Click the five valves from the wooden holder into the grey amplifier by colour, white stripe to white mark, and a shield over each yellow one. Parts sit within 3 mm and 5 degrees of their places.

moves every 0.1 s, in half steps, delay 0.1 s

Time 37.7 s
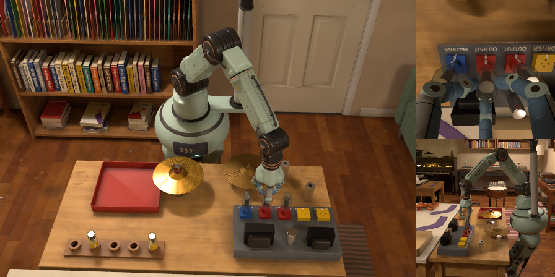C542 R551795500502600500584498446025t500481645i519511645m482511645e510683558

R500516500
R500518502
R500522502
R500526500
R500524500i466480475m533480475
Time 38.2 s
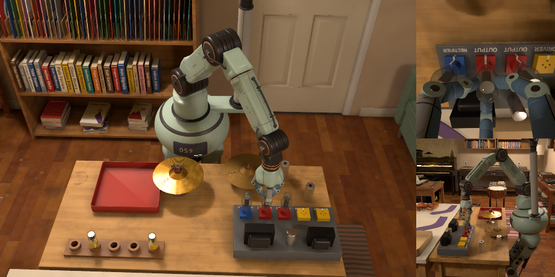C542 R551797500502600499584498446025t500481644i519511645m483511644e510684558

R500526500
R500532500
R500502498
hold
hold
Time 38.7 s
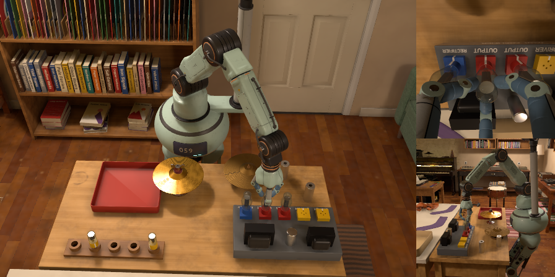C542 R551797499502600500584498447025t500481644i519511645m483510644e510684558

hold
R500504500
hold
Rt500519490i474486484m524486485
R500502502t500506498i492495497m508495497
Rt500499500i501500500m499500500
R500500500t500497500i502501500m498501500
R500498500t500495500i504502500m496503500
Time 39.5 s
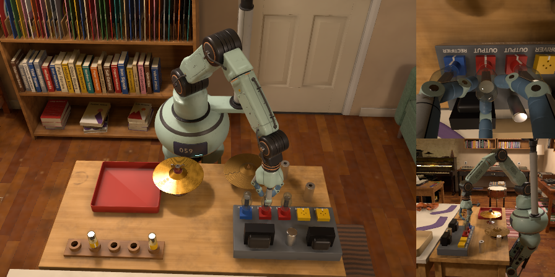C542 R551797500502600500584498446029t500479645i521511646m481511645e510684558

R500496500t500489501i508505501m491505501
R500486500t500490501i508505501m491505501
R498462500
R492440499500502500500t500497501i502502500
R471424495500510500500m499501501
